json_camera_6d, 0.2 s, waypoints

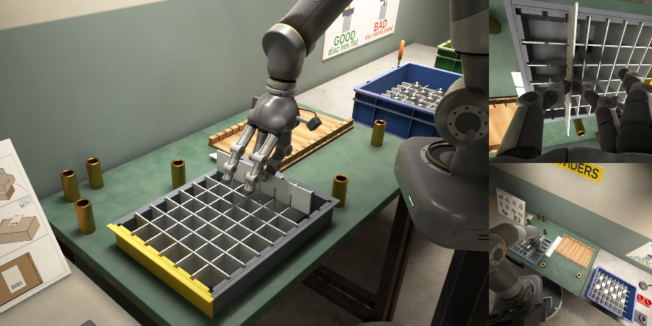R 49 18 1021, -14 92 37, -66 20 -73, 0, tips 0 -10 175, 30 94 176, 0 9 177, -30 94 176. Base. Camera 1501, 2 -86 -51
{"arm": {"position": [0.049, 0.018, 1.021], "rotation": [0.741, 0.344, -0.577, -0.658, 0.197, -0.727], "gripper": 0.000, "thumb": [0.000, -0.010, 0.175], "index": [0.030, 0.094, 0.176], "middle": [0.000, 0.009, 0.177], "ring": [-0.030, 0.094, 0.176]}, "base": [0.000, 0.000, 0.000]}

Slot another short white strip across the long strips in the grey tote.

{"arm": {"position": [0.050, 0.029, 1.028], "rotation": [0.740, 0.344, -0.577, -0.658, 0.197, -0.727], "gripper": 0.000, "thumb": [0.000, 0.010, 0.164], "index": [0.030, 0.094, 0.176], "middle": [0.000, -0.024, 0.158], "ring": [-0.030, 0.095, 0.176]}, "base": [0.000, 0.000, 0.000]}
